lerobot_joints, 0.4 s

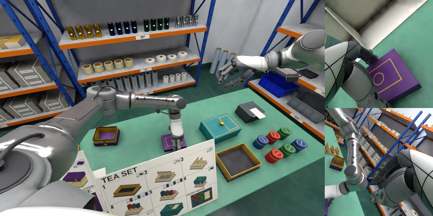R joints 70 55 -51 97 127 -54 -45, 647 -64 383, 0 42 -91, 0 91 42, 13, tips 16 36 134, 26 65 135, 7 65 136, -11 44 71. L joints 59 34 -75 84 106 -78 -97, 535 97 21, 0 0 -100, 86 51 0, 90, tips 10 0 134, 26 -106 136, 7 -106 135, -11 -44 66. Torso joints 810. Base. Head 19 46. Camera 134 26 710, 66 23 -72, 33 -95 0
{"right_j1.pos": 69.8, "right_j2.pos": 54.8, "right_j3.pos": -50.8, "right_j4.pos": 96.6, "right_j5.pos": 126.5, "right_j6.pos": -54.3, "right_j7.pos": -44.6, "right_grip.pos": 13, "right_thumb_x.pos": 16.1, "right_thumb_y.pos": 35.7, "right_thumb_z.pos": 134.1, "right_index_x.pos": 25.8, "right_index_y.pos": 65.3, "right_index_z.pos": 135.4, "right_middle_x.pos": 6.7, "right_middle_y.pos": 65.3, "right_middle_z.pos": 135.6, "right_ring_x.pos": -10.6, "right_ring_y.pos": 43.7, "right_ring_z.pos": 71.4, "left_j1.pos": 58.8, "left_j2.pos": 34.5, "left_j3.pos": -74.5, "left_j4.pos": 84.4, "left_j5.pos": 105.8, "left_j6.pos": -77.9, "left_j7.pos": -96.7, "left_grip.pos": 87, "left_thumb_x.pos": 10.2, "left_thumb_y.pos": 0.4, "left_thumb_z.pos": 133.9, "left_index_x.pos": 25.5, "left_index_y.pos": -106.1, "left_index_z.pos": 135.8, "left_middle_x.pos": 7.1, "left_middle_y.pos": -105.7, "left_middle_z.pos": 135.3, "left_ring_x.pos": -10.8, "left_ring_y.pos": -43.5, "left_ring_z.pos": 65.6, "t1.pos": 810.5, "forward.pos": 0.0, "left.pos": 0.0, "turn_left.pos": 0.0, "pan.pos": 19.0, "tilt.pos": 45.8}

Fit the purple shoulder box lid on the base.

{"right_j1.pos": 69.8, "right_j2.pos": 54.9, "right_j3.pos": -50.8, "right_j4.pos": 96.7, "right_j5.pos": 126.5, "right_j6.pos": -54.2, "right_j7.pos": -44.6, "right_grip.pos": 13, "right_thumb_x.pos": 15.8, "right_thumb_y.pos": 35.7, "right_thumb_z.pos": 134.1, "right_index_x.pos": 25.8, "right_index_y.pos": 65.3, "right_index_z.pos": 135.4, "right_middle_x.pos": 6.7, "right_middle_y.pos": 65.3, "right_middle_z.pos": 135.6, "right_ring_x.pos": -10.6, "right_ring_y.pos": 43.7, "right_ring_z.pos": 71.5, "left_j1.pos": 59.8, "left_j2.pos": 35.8, "left_j3.pos": -73.6, "left_j4.pos": 86.9, "left_j5.pos": 106.6, "left_j6.pos": -78.7, "left_j7.pos": -94.8, "left_grip.pos": 72, "left_thumb_x.pos": 10.2, "left_thumb_y.pos": -20.5, "left_thumb_z.pos": 133.9, "left_index_x.pos": 25.5, "left_index_y.pos": -96.8, "left_index_z.pos": 136.9, "left_middle_x.pos": 6.9, "left_middle_y.pos": -94.6, "left_middle_z.pos": 135.1, "left_ring_x.pos": -10.9, "left_ring_y.pos": -45.4, "left_ring_z.pos": 60.6, "t1.pos": 810.6, "forward.pos": 0.0, "left.pos": -0.1, "turn_left.pos": 0.0, "pan.pos": 18.9, "tilt.pos": 45.8}
